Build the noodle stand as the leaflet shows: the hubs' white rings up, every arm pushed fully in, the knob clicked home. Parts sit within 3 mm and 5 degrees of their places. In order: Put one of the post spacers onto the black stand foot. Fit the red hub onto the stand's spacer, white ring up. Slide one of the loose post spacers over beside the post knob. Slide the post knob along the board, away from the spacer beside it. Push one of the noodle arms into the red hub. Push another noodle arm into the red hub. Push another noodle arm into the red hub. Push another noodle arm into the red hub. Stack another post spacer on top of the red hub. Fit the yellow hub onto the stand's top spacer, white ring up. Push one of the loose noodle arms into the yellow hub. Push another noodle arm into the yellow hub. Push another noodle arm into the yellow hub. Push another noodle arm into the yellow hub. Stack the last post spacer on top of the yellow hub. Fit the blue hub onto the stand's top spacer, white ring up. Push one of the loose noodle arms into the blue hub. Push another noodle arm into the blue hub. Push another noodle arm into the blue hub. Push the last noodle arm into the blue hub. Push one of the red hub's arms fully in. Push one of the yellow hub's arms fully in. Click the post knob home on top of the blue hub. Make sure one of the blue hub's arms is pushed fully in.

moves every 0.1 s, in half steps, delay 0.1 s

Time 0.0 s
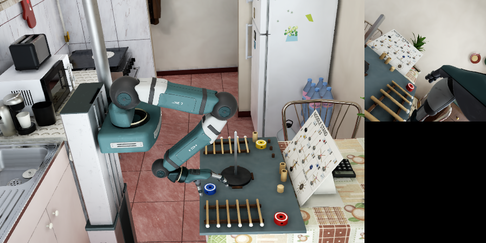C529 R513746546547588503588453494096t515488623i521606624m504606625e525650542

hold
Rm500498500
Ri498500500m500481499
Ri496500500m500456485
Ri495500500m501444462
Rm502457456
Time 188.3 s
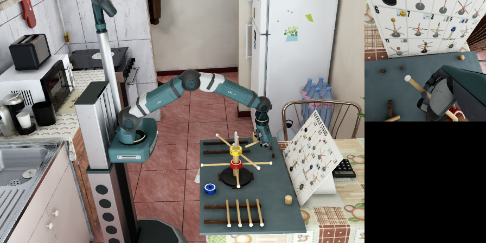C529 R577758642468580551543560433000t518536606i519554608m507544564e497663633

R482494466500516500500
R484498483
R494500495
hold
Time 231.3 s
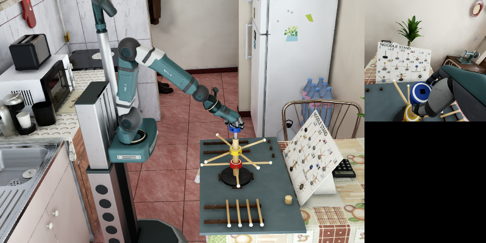C529 R545718618526591532578500437032t516514624i515577625m506544563e435621630

hold
hold
R500504500497498501500
R502508501496494500500
R501512503496494500500
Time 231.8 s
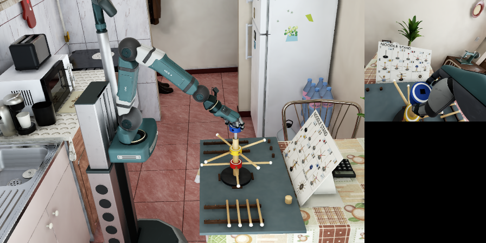C529 R545718618525592531579499438032t516514624i515577625m506544563e436621630

R501512503497496501500
R502512501
R500510500
R500510500
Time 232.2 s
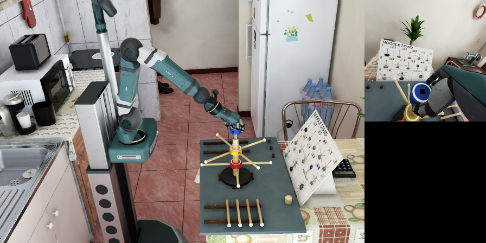C529 R545721618524592530580498440032t516514624i515577625m506544563e438622629

R500512500
R500510500
hold
hold
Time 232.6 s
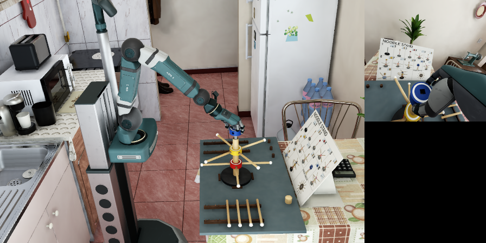C529 R545723618524592530580499440032t516514624i515577625m506544563e439622629

R501518498
R501534498
R500538500
R500528500
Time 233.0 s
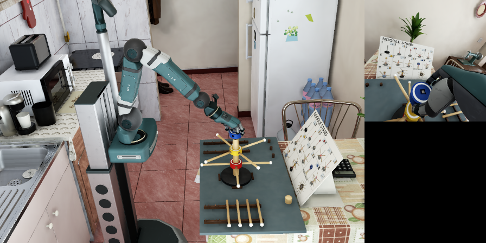C529 R545727618524592530580499440032t515514624i515577625m506544563e441622629

R500514500
hold
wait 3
R501502498t501509499i500492499m500501500
Rt501502501i500502501m500500501
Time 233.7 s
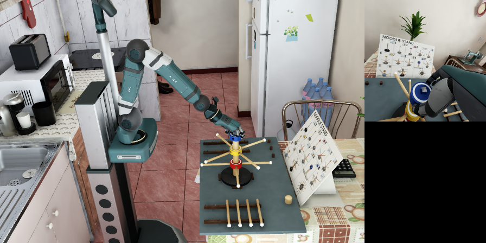C529 R545730618524592530580498440032t516514624i515577625m506544563e444623628

Rt501493502i500513502m500499505
R500500500t500481500i500526499m500500507
Rt499478498m500501507
R500500500m500500506
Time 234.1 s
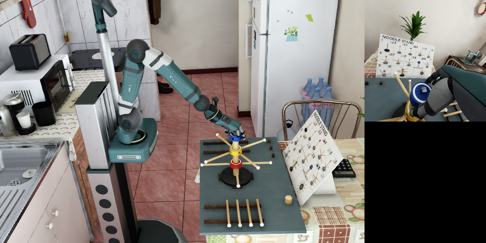C529 R545730618524592530580498440052t516503625i515595626m506544568e444623628

Rt499490498i500506498m500499505
Rt500495499
hold
Rt500505501i500495501
R489492487498502499500t500516500i500482497
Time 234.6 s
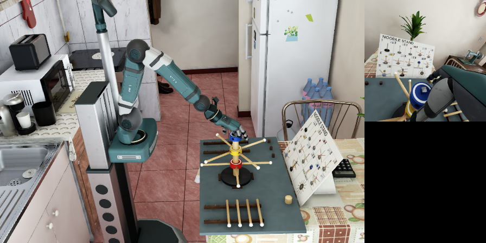C529 R545730618524592530580498440071t515488623i515605624m506543574e444623628

R477482470500508500500t500517498
R466488449510522503500t500514494i500485490
R465504432520538506500t500512486i501488485
R472526427529550508500t500510486i501489488
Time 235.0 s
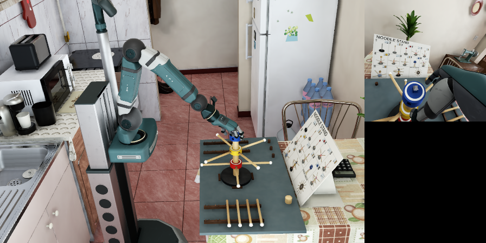C529 R541728613526592530575500434044t515506621i515586620m506543574e440622628

R479544431536556509500t501512489i502490493
R483552433536558509500t501512494i501491498
R484554431536560509500i501489500
R484554431534560508500t501510499i500495500
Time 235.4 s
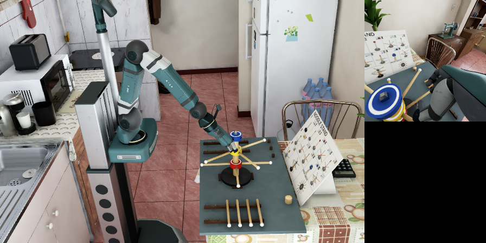C529 R537735599534585540544523413023t516520607i517572608m506543574e445624624

R483554433532562508500i501495500
R482554434532562508500t501504500i500499499
R482554434531562509500t500497499i501493498m500500499
R484554435529562508500t500495500i500499500m499500500
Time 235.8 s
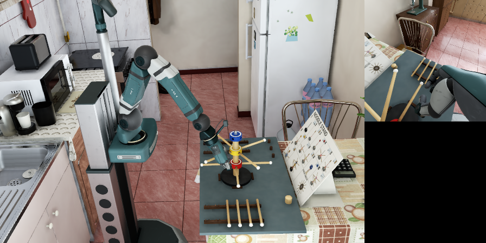C529 R535747586548577542501547412010t517529607i518565608m506543574e454628616

R484554435527564509500t500500499i500498500
R482554434527564509500t501509497i501493497m500500498
R484552435524566510500t500504500i500501500m500500501
R485552438524566510500t500503500i500498499m501500500
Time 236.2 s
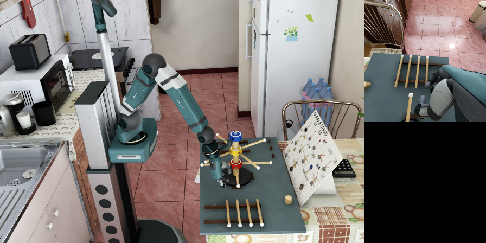C529 R532758573560573532460562432009t517529605i518561607m506543574e463634607

R485554438521566511500t500498502i499505502m500500501
R486556436520566513500t500499501
R488554440518564514500
R489552447516556513500
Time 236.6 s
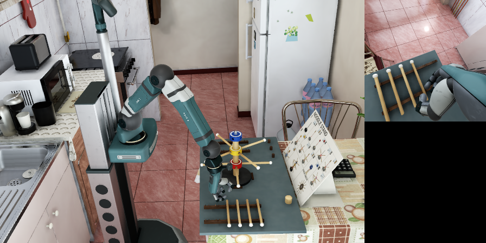C529 R530770559565575513431565470007t518531606i518563607m506543574e470643597

R491550457511546510500
R495546470507532508500
R498542486504518505500
R500526496
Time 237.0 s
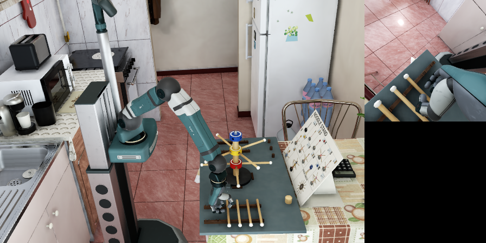C529 R528780549560580499420560502008t518530606i518564608m506543574e476653589

hold
hold
R500500500
hold
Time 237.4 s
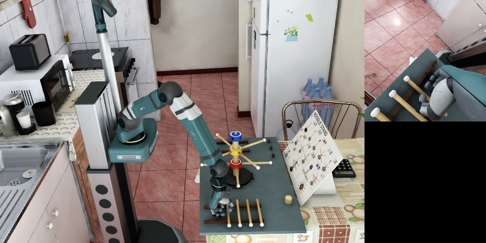C529 R528784548560580497420560504008t518530606i518564608m506543574e477656588

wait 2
R503510499
R506522501
R509526500
R507522499t500505500i501495500
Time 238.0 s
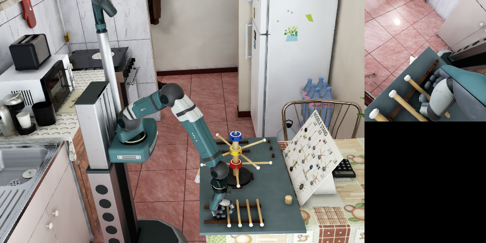C529 R529787548560580497420560504008t518530606i518564608m506543574e478658587

R504514500
R502510501
Ri500495500
R504506500498498499500t500501500
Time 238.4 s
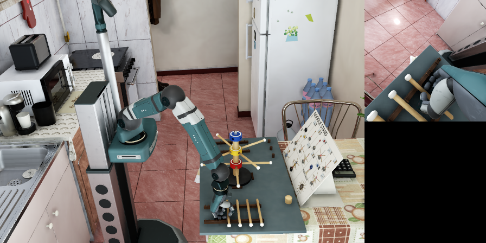C529 R529789548560580497420560504001t518535606i519559607m506543574e479660587

Rt500496500i500496501
Rt500501498i500498499
Rt501511494i502490494m500500498
R503500499t503520489i504483488m500500497
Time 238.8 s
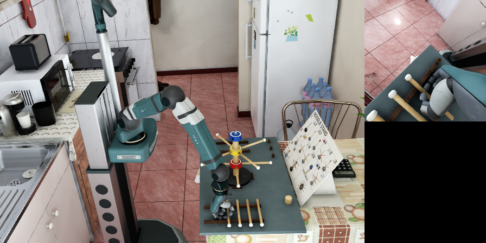C529 R529789548560580498420560504000t517534606i519555607m506543574e479660586

R503480499500494500500t503521487i504482486m500500497
R500462500500484500500t503521488i505480486m500500497
R498466499498460499500m500500497
R496484498498438499500m500500497
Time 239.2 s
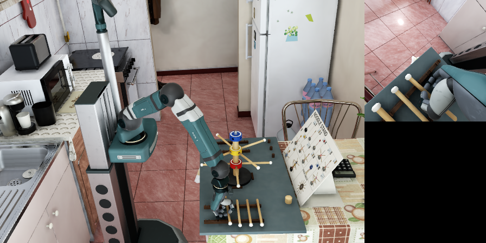C529 R530784549560580503420560497000t518537605i519555607m506543570e478658587

R498494499500424500500i505480484m500500497
R498492504500422500500
R496486512498420499500t502520486m500500497
R496478521498420499500
